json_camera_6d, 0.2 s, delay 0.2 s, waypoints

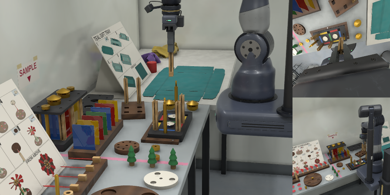R 88 -175 1724, 2 95 30, 17 -30 94, 15. Base. Camera 620, -3 -95 -30
{"arm": {"position": [0.088, -0.175, 1.724], "rotation": [-0.985, -0.033, 0.170, 0.172, -0.302, 0.938], "gripper": 0.015}, "base": [0.000, 0.000, 0.000]}

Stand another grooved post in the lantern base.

{"arm": {"position": [0.137, -0.098, 1.724], "rotation": [-0.983, -0.030, 0.179, 0.180, -0.299, 0.937], "gripper": 0.000}, "base": [0.000, 0.000, 0.000]}
